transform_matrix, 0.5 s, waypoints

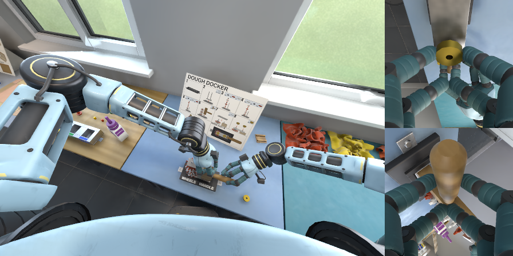R 290 -136 100, -29 77 -57, -74 20 64, 20, tips 19 -18 130, 19 18 131, -19 4 131, -19 -8 131. L 300 -57 186, -10 -33 -94, 96 -28 0, 22, tips 18 20 130, 19 -18 131, -19 -7 127, -19 8 127. Base. Camera 125 2 704, 56 4 -83, 6 -100 0
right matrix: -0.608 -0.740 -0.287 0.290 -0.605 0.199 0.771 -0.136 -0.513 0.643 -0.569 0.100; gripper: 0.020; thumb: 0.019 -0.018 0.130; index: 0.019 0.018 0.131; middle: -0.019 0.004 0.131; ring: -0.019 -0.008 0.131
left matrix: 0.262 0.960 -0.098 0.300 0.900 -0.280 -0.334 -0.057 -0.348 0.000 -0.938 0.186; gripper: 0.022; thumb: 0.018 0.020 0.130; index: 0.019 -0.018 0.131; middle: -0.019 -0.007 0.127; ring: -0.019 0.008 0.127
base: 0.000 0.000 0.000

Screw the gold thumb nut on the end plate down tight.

right matrix: -0.608 -0.740 -0.287 0.291 -0.606 0.199 0.770 -0.135 -0.513 0.642 -0.569 0.100; gripper: 0.005; thumb: 0.019 -0.010 0.128; index: 0.019 0.005 0.126; middle: -0.019 -0.009 0.124; ring: -0.019 0.005 0.125
left matrix: 0.932 0.061 -0.356 0.289 0.056 -0.998 -0.024 -0.043 -0.357 0.003 -0.934 0.187; gripper: 0.007; thumb: 0.018 0.011 0.128; index: 0.019 -0.004 0.126; middle: -0.019 -0.006 0.127; ring: -0.019 0.007 0.126
